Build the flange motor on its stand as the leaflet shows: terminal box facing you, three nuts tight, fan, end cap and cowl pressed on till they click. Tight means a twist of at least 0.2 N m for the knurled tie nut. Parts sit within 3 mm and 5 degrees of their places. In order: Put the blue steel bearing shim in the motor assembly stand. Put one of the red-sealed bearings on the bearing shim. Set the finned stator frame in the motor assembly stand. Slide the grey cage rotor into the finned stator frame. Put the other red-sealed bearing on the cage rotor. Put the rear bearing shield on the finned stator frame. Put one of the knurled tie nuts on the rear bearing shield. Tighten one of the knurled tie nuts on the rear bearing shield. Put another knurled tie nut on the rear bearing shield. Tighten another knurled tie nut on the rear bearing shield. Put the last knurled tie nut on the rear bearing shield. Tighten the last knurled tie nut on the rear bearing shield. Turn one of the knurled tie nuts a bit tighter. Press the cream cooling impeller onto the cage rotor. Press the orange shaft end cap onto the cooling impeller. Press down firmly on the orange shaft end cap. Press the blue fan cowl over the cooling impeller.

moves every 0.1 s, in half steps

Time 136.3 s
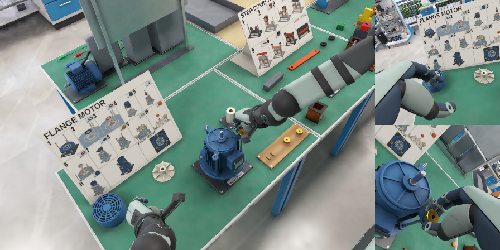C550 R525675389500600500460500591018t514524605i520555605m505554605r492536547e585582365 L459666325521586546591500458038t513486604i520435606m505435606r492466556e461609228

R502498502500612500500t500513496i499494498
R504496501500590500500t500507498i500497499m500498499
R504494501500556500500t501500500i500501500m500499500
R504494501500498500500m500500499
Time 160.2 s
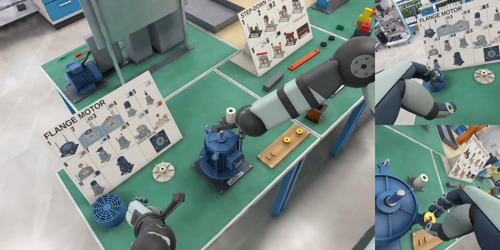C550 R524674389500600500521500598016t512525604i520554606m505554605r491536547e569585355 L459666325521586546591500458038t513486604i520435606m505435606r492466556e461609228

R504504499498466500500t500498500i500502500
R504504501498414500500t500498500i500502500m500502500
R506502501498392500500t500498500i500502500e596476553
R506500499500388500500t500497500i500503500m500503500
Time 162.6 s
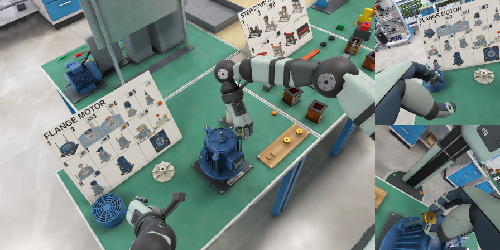C550 R524675389500600500535500406019t512523604i520555605m505555604r491534554e570608371 L460666326521586546591500458038t513486604i520435606m505435606r492466556e461609228

R504498497500512500500r500500498
R504498497500550500500t501512497i499493499r500500498
R504500499500590502500t501513497i499493498m500495498r500500498
R504500499500608502500t502514496i499492498m500494498r500500498
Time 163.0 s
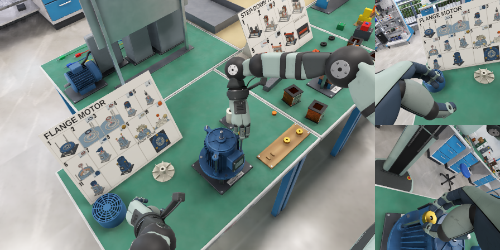C550 R524675389500600500492500400018t511524604i520554605m505554605r491534552e577603374 L460666326521586546591500458038t513486604i520435606m505435606r492466556e461609228

R504498499500612500500r500500498
R504498499500612500500t503514496r500500498e593458517
R502500502500612500500t504514496r500501498
R504498501500612502500
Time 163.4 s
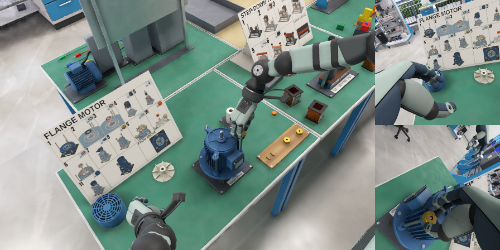C550 R524675389501600500422501438018t511524604i520554606m505555605r491534549e596594377 L460666325521586546591500458038t513486604i520435606m505435606r492466556e461609228

R504498501500612502500
R502498502500612502500m500493497r500501498
R502500500500610500500
R502500500500610500500
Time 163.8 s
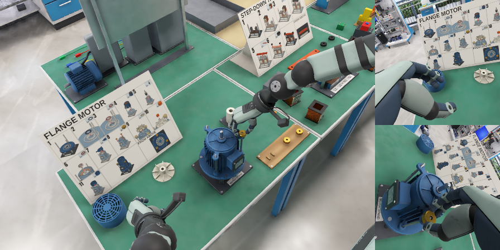C550 R524675389500600500401501514017t512525604i520554606m505555605r491535547e606587375 L460666326521586546591500458038t513486604i520435606m505435606r492466556e461609228

R502500500500612500500e460472475
R502500500500612500500
R502500500500612500500
R502500500502610500500
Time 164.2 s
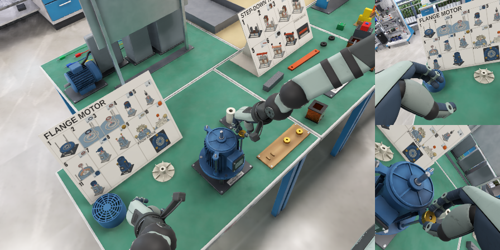C550 R525675389500600499442501582017t512525604i520554606m506554605r491535547e594581368 L460666326521586546591500458038t513486604i520435606m505435606r492466556e461609228

R502500500502612500500
R502500500500612502500t503508499i499493498m499496499r500501500
R502502500500604502500t502503500i499497499m500498500
R504504497500574500500t500498501i500502501m500500499r500500501
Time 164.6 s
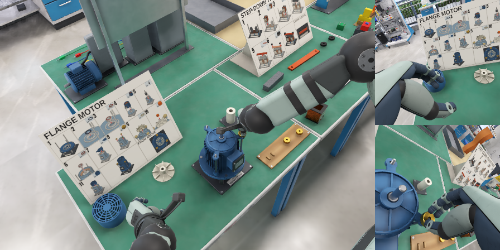C550 R525674389499600500514500599011t512528604i520551605m505553605r491536547e572583357 L460666325521586546591500458038t513486604i520435606m505435606r492466556e461609228

R502506498500540500500t500496500i501504501m500501500r500499500
Ri501504501m500501500
R504506497498504500500t501495500i500503500m500502500
Rt501494501i500503500m500502500
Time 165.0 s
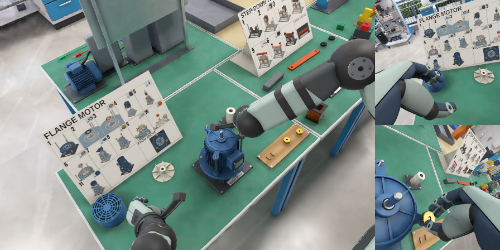C550 R525674389499600501525499597014t512528602i520555606m505555604r491535547e568586355 L460666326521586546591500458038t513486604i520435606m505435606r492466556e461609228

Rt500491502i500504500m500504500
Rt500490502m500502500
R502502498t500489502
R502494500t501486501i500506499m500504500r500499502
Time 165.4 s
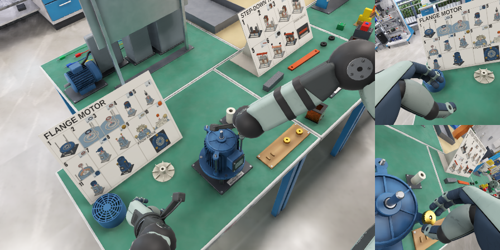C550 R525674389500600500525500597025t512520604i521558606m505557604r491535547e567586355 L459666325521586546591500458038t513486604i520435606m505435606r492466556e461609228

R504482501500498500500t501495501i500505500r500499504
R513472504500496502500t500499500m500504501r500498505
R525468509499490506500t500501500m500503501r500499505
R545466516499482510500i499500500r500500504
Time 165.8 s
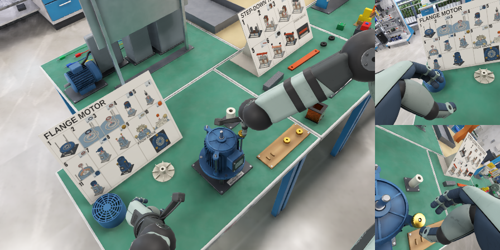C550 R527669390497600500520501598035t512515605i521564606m505562605r491533553e572582355 L459666325521586546591500458038t513486604i520435606m505435606r492466556e461609228

R564472523500474512500r500501503
R579488531500466512500m500501500
R588508534502462512500e631500556
R594534535501460510500
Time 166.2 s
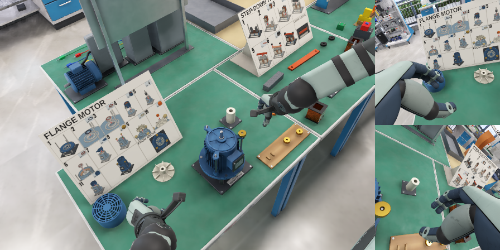C550 R543668397488599499495500600036t512515604i520563606m505564605r491534555e597577365 L460666325521586546591500458038t513486604i520435606m505435606r492466556e461609228

R594556533501460504500
R587574532501462496500
R579586529505466491500
R570590524504468487500
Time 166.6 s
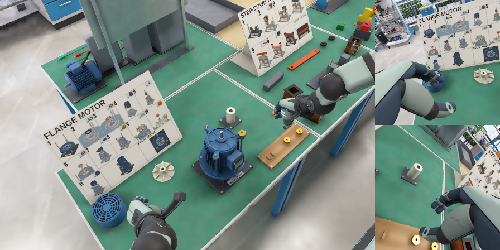C550 R561684403492600498468500595036t512515604i520563606m505564605r491534555e620588375 L460666326521586546591500458038t513486604i520435606m505435606r492466556e461609228

R564584521504472487500
R553570519505476489500e551560519
R542556512503482492500
R529538508501488494500
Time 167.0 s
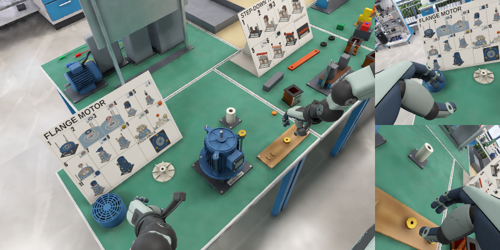C550 R571698407500600499454501589036t512515604i520563606m505564605r491534555e631600379 L460666326521586546591500458038t513486604i520435606m505435606r492466556e461609228

R517522504501492496500
R508508501
hold
hold
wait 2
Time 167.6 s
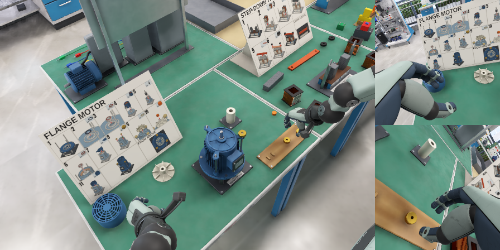C550 R572700408501600499452501588036t512515604i520563606m505564605r491534555e633602379 L460666326521586546591500458038t513486604i520435606m505435606r492466556e461609228

R498498500
R496498501
hold
hold
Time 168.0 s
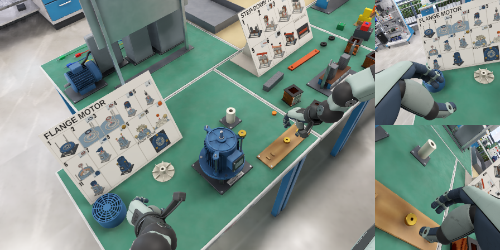C550 R572700408501600499452501588036t512515604i520563606m505564605r491534555e632601380 L460666326521586546591500458038t513486604i520435606m505435606r492466556e461609228

hold
R499512496
R497526496500500502500
R493542497
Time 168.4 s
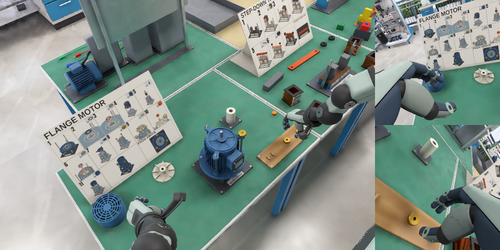C550 R571703408500600499452501588036t512515604i520563606m505564605r491534555e631603381 L460666326521586546591500458038t513486604i520435606m505435606r492466556e461609228

R492554499
R494554499
R496544499
R499526496
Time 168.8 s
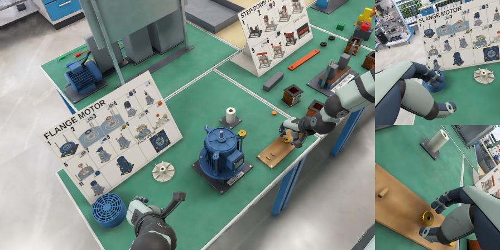C550 R570713408500600499452501588036t512515604i520563606m505564605r491534555e625609384 L460666326521586546591500458038t513486604i520435606m505435606r492466556e461609228

R502512498
R502504498
hold
hold
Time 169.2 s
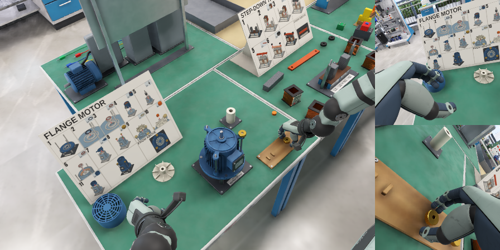C550 R570716407500600499452501588036t512515604i520563606m505564605r491534555e624611384 L460666326521586546591500458038t513486604i520435606m505435606r492466556e461609228

hold
Rt500504500i500496500m500496500
Rt500505500i500494500m500495500
Rt500505500i500494500m500495500
Rt500505500i500494500m500495500
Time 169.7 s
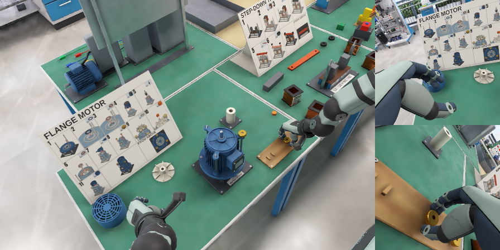C550 R570716407500600499452501588027t513519605i520558606m505559605r491534555e624611384 L460666326521586546591500458038t513486604i520435606m505435606r492466556e461609228

Rt500504500i500494500m500495500
Rt500504500i500494500m500495500
Rt500499500i500493500
Rt500504499i500498499m500498499
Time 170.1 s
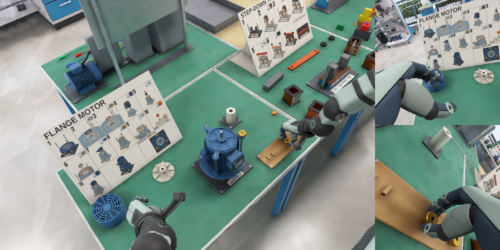C550 R569716407500600499452500588020t513521605i520553606m505555606r491534555e624611384 L460666326521586546591500458038t513486604i520435606m505435606r492466556e461609228

Rt501510497i499497498m500497498r500500499
Rt502516496i499496498m500495498r500500498
Rt501514496i499495498
Ri499493498m500494498r500500498
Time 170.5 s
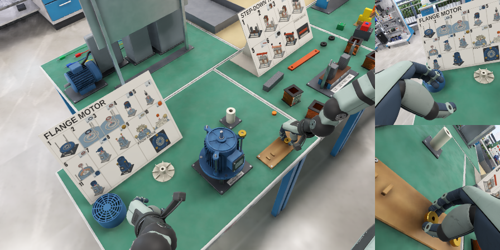C550 R570716407500600499452501588018t513523604i520553605m506555605r491534553e624611384 L460666326521586546591500458038t513486604i520435606m505435606r492466556e461609228

Rt501512497m499493497r500500498
Rr500500498
hold
R502496500r500500498
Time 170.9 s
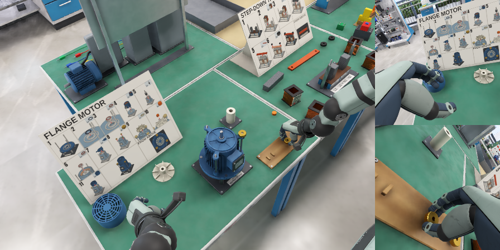C550 R570716407500600499452501588018t513523604i520552605m505555605r491534551e624611384 L460666326521586546591500458038t513486604i520435606m505435606r492466556e461609228

R502494500
R498484498
R493472497500496502500r500501498
R483456496500490502500
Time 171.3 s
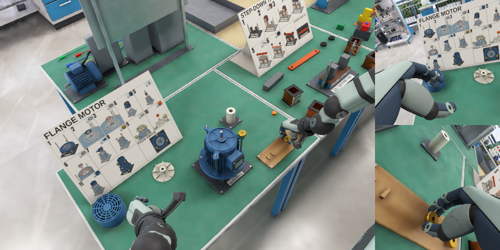C550 R569713407499600499451500587018t513523604i520552605m505555605r491535549e625609384 L460666326521586546591500458038t513486604i520435606m505435606r492466556e461609228

R473442496500484500500e507468489
R455426494500476500500r500501498e496458486
R440412490500468500500e492450483
R428404490502462500500e485450482
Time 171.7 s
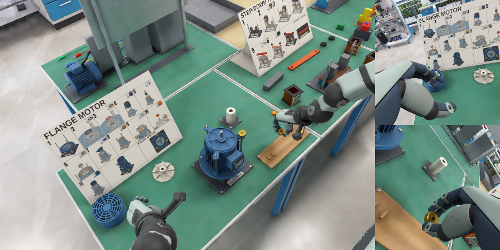C550 R560698406499600499437500577018t513523604i520552605m505555605r491536547e626600381 L460666326521586546591500458038t513486604i520435606m505435606r492466556e461609228

R420402489502456500500e477452483
R414400490500454500500e469454482
R412400490500452500500e463458483
R414408490500450500500
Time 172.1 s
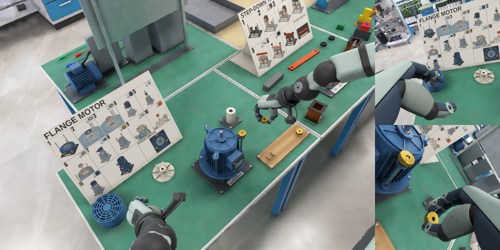C550 R545680405500600500417500556018t513523604i520552605m505555605r491536547e620590377 L460666326521586546591500458038t513486604i520435606m505435606r492466556e461609228

R416418490500450500500
R416434490500446500500
R416452490500442500500
R418470489500440500500
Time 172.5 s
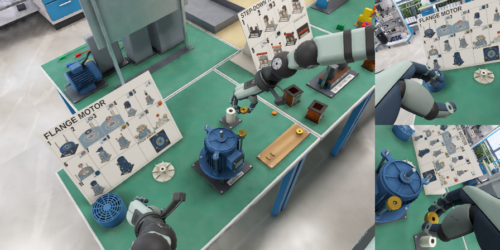C550 R524663402500600500401500515018t513523604i520552605m505555605r491536547e608586375 L460666326521586546591500458038t513486604i520435606m505435606r492466556e461609228

R418484489500436502500
R422496489500436502500t500512496m501494498
R424506489500438500500
R434514489500444500500
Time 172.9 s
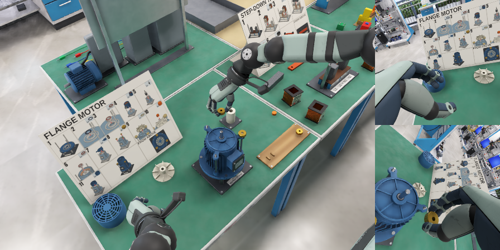C550 R507662401500600500405500470018t512523604i520552605m506555605r491536547e589594375 L460666326521586546591500458038t513486604i520435606m505435606r492466556e461609228

R444520490500452500500
R461522493500464502500
R475524495500476502500
R488520498500486502500
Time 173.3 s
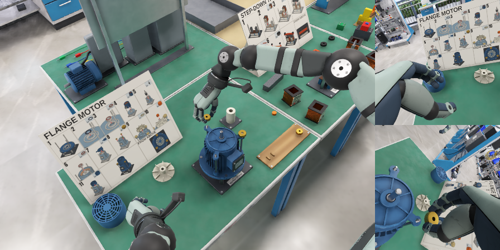C550 R497667399500600500417500444018t512523604i520552605m506555605r491536547e575606374 L459666326521586546591500458038t513486604i520435606m505435606r492466556e461609228

R498516498
R504510499502500500500
hold
hold
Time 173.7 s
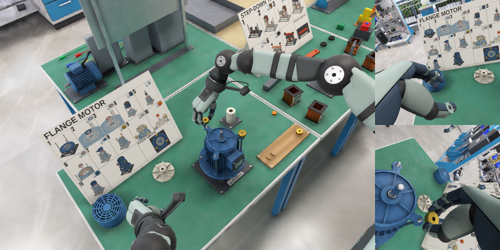C550 R496670399500600501418500442018t512523604i520552605m506555605r491536547e573609373 L460666326521586546591500458038t513486604i520435606m505435606r492466556e461609228

hold
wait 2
Rt502513497m499494498
R506498499
hold
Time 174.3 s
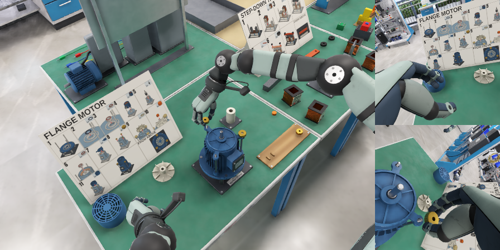C550 R496669399500600501418500442018t512523604i520552605m505555605r491536547e573608373 L459666326521586546591500458038t513486604i520435606m505435606r492466556e461609228

hold
hold
R506500497
R507502495
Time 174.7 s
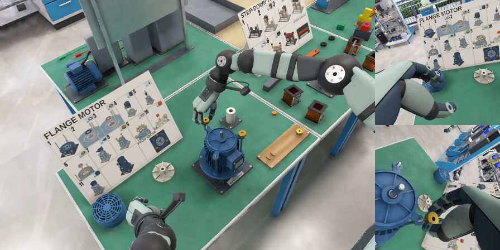C550 R496670399500600501418500442018t513523604i520552605m505555605r491536547e574608373 L460666326521586546591500458038t513486604i520435606m505435606r492466556e461609228

R509504495
R509506493
R507508493
R505510495
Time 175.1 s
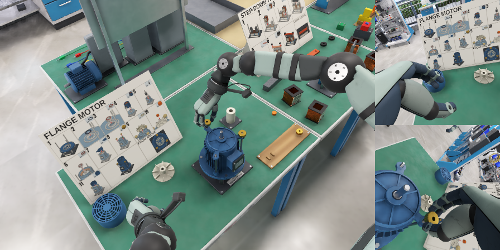C550 R497671398500600501418500442018t513523604i520552605m505555605r491536547e575607374 L460666326521586546591500458038t513486604i520435606m505435606r492466556e461609228

R504510497
R504510499
R504510499
R504510499
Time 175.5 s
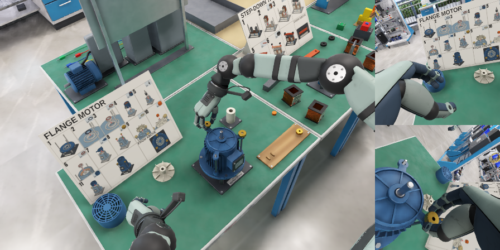C550 R497674398500600501418500442018t513523604i520552605m505555605r491536547e575609374 L459666326521586546591500458038t513486604i520435606m505435606r492466556e461609228

R504508497
hold
hold
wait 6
R504498499498542500500
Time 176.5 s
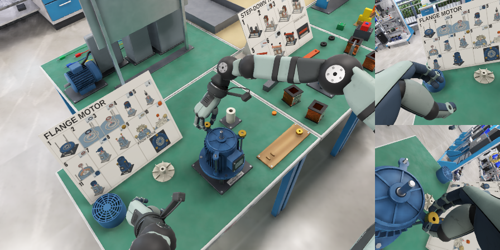C550 R497675398500600501418500442017t512523604i520552605m505555605r491536547e575609374 L459666326521586546591500458038t513486604i520435606m505435606r492466556e461609228

R502498502498584500500t502513496i499493498m500493497
R504498501500606502500
R504498501500612502500
R503498504500614502500
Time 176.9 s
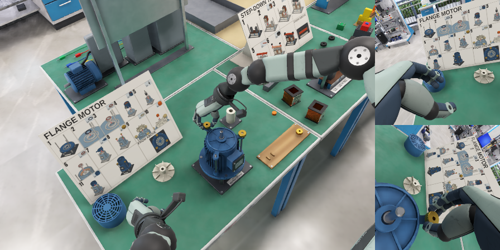C550 R497675398500600500400500508017t512524604i520553606m505556605r491536547e583598374 L460666325521586546591500458038t513486604i520435606m505435606r492466556e461609228

R503498504500614500500
R505498505500614500500e444492463
R505498505500614500500
R507498505500614500500
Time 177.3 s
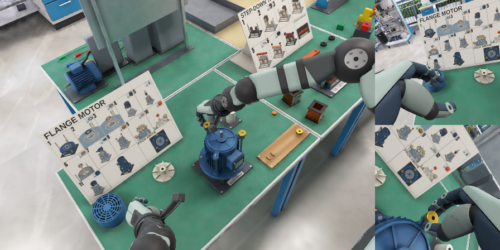C550 R496675399500600499438500579017t514524604i520553606m505555605r491536547e573595367 L459666325521586546591500458038t513486604i520435606m505435606r492466556e461609228

R507498505502612500500t500511497i499493498m500494498
R508496503502586500500t499505499i499497499m500498499
R508496501502546502500t499501500i500501500m500501500
R510498503500486500500t500501500m500501500
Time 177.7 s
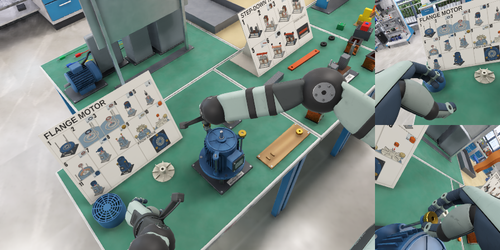C550 R496675399499600500494500600019t514522604i520553606m505555605r491536547e557602355 L459666325521586546591500458038t513486604i520435606m505435606r492466556e461609228

R510498503500434500500t500500499i500502500m500501500
R508498501500402500500t500500499m500502500
R506500499500388500500t499500499i500503500m500503500
R502500498500384500500t499499500i500503500e585498559
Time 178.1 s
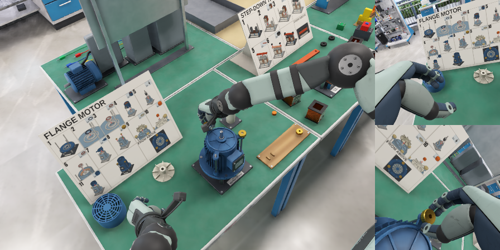C550 R498675400500600500438500579023t514521604i520556606m505557605r491536547e573594366 L460666326521586546591500458038t513486604i520435606m505435606r492466556e461608228

R499500496500384500500
R499498496500384500500t500499500
R502496498500382502500t500501500i500499500
R504498497500382502500t500501500
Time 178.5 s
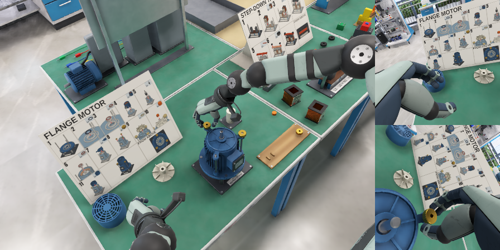C550 R497675400501600500400501508026t514520604i520558606m505559605r491536547e582598374 L460666326521586546591500458038t513486604i520435606m505435606r492466556e461609228

R504500497500382502500t499499500i499498499r500499502
R503500495500406500500t499502500m500497500r500498509
R504498497500444500500t499503500m500496500
R506498497500500500500i500499500m500496500
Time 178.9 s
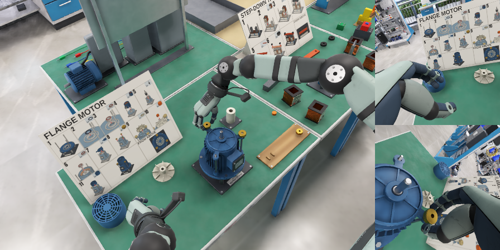C550 R497675400500600500416500445023t513521604i520558605m505557605r491534553e574610374 L459666326521586546591500458038t513486604i520435606m505435606r492466556e461609228

R506498497500556502500t500503500i501500500m500497500
R508496499500592502500t500503500m500501500
R506496499498606502500t500502500i500498500m500499500e536452501
R504498499498612502500t501506498i499495499m500495498r500500498
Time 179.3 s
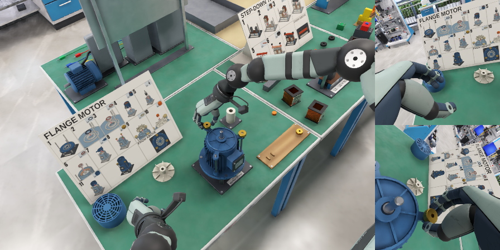C550 R497675399500600500400500498021t513524604i521558605m505557606r491534555e582599375 L460666325521586546591500458038t513486604i520435606m505435606r492466556e461609228

R502498500500614500500t501511497i498493498m500492497
R502498500500614500500i499493498r500500497
R502498498500614500500m499495499
R500498498500612502500t502511497r500500498
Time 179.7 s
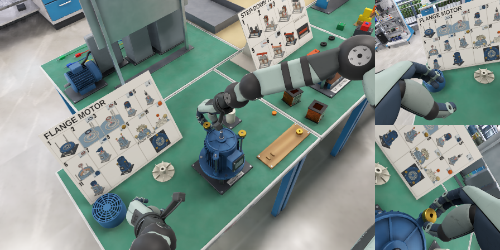C550 R498675399500600500431500572018t512525604i520556605m505553604r491534553e575594368 L460666325521586546591500458038t513486604i520435606m505435606r492466556e461609228

R500498500502612502500t503512497i499494499r500500498
R500496500502600500500t502508498i499497499m500498499r500500499
R500498498500568500500t501502500i500501500m501501500r500500501
R500498500500518502500t501500500m501502500
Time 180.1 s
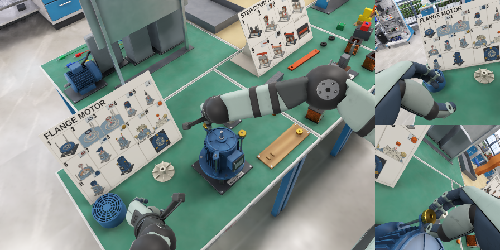C550 R497675399500600501492499600018t510524604i520556605m505553605r491534551e558601356 L459666325521586546591500458038t513486604i520435606m505435606r492466556e461609228

R501498504500458500500i500502500m500502500
R503498504498414500500t502500500m500502500e577466562
R504500501498394500500t502500499i500502500m500502500
R504500499500388500500m500502500
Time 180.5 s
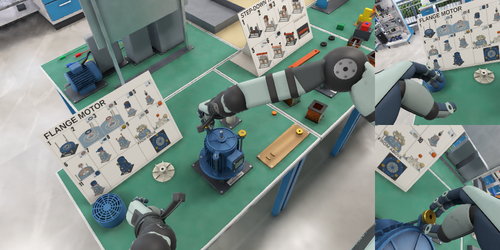C550 R497675400500600500446500584022t511521604i520558605m505555605r491534552e571595365 L460666325521586546591500458038t513486604i520435606m505435606r492466556e461609228

R502498498500384500500t501500499i501500500
R500498498500384500500i500499500m500501500
R502498498500384500500t501499500i500500501m500502500r500500501
R502498500500382500500t500499501i499500500
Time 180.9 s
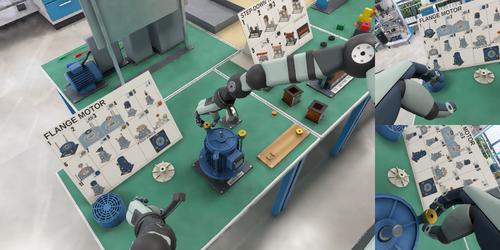C550 R497675399501600501402501518023t512521603i521558605m505557605r491534553e582597373 L460666326521586546591500458038t513486604i520435606m505435606r492466556e461609228

R502498500498382502500r500500501
R504500499500390502500t501500501i500497500m500499501r500500502
R506500499500426500500t501504500i500496500m500496500
R506498497500462500500i500501500m500496500
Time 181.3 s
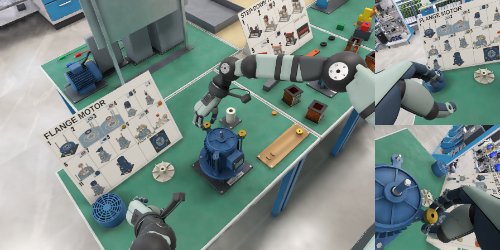C550 R497675400500600501415500448023t512521604i520558606m505557605r491534555e575609374 L459666326521586546591500458038t513486604i520435606m505435606r492466556e461609228

R506498497500486500500t500501500i499499500m500499500
Rt500503499i499497499m500499499
Rt501509498i499493499m500496498r500500498
Rt501512496i499492498m500493497
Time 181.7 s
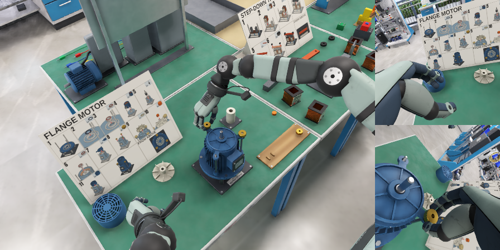C550 R497675400500600501418500442020t513525604i520558605m505556605r491534555e574610374 L460666325521586546591500458038t513486604i520435606m505435606r492466556e461609228

R504498499500508500500t501511497i499492498r500500498
R504498499500544500500t501511497i499491498m500493498r500500498
R504498499498580502500t500507499i500494499m500495499r500500498e546448510
R506496499498602502500m500496499r500500498
